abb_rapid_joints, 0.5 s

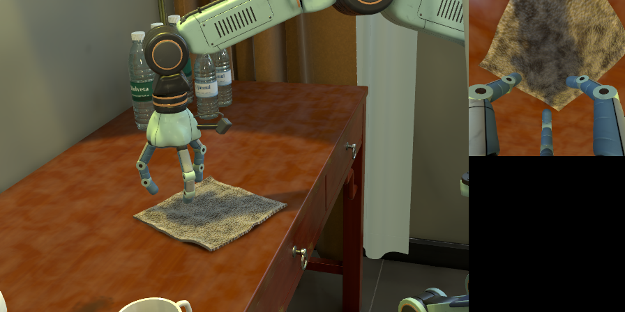R joints -73 57 48 -11 71 -44, 179 651 48, -1 1 -100, -50 87 1, 79, tips 0 -54 147, 37 22 146, -40 23 147. Torso joints 143. Camera -800 961 537, 84 -37 -39, -42 -91 -6
MoveAbsJ [-72.9,57.4,48.5,-11.1,70.6,-43.6], vmax, fine, tool0;
g_MoveTo 79.4;
Set_thumb [0.0,-54.1,146.5];
Set_index [37.3,21.8,146.4];
Set_middle [-39.8,22.8,146.9];
Set_torso [143.3];

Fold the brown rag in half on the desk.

MoveAbsJ [-70.5,61.2,39.0,-10.7,76.7,-67.8], vmax, fine, tool0;
g_MoveTo 55.5;
Set_thumb [0.0,-42.9,146.6];
Set_index [26.9,15.7,145.5];
Set_middle [-28.3,16.7,145.9];
